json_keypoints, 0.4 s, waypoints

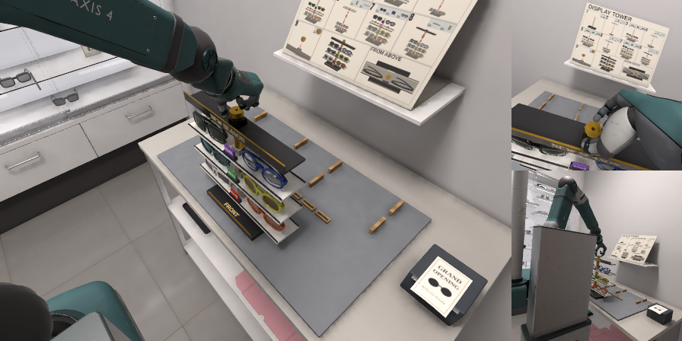R 250 -479 345, 41 -6 -91, -20 -98 -3, 22, tips 15 21 124, 16 73 125, 6 43 74. Base. Camera -196 -159 712, 54 -44 -71, -66 -75 -3
{"arm": {"points": [200.6, -471.4, 454.5, 253.9, -457.7, 345.8, 245.4, -499.3, 344.7], "thumb": [15.1, 20.7, 123.8], "index": [15.6, 73.2, 125.3], "middle": [6.1, 43.2, 73.5]}, "base": [0.0, 0.0, 0.000]}

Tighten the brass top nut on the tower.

{"arm": {"points": [257.2, -474.2, 465.0, 244.5, -458.0, 344.9, 261.7, -497.0, 345.4], "thumb": [14.7, 21.1, 123.8], "index": [15.5, 73.0, 125.2], "middle": [6.1, 43.3, 74.2]}, "base": [-0.2, 0.0, 0.000]}
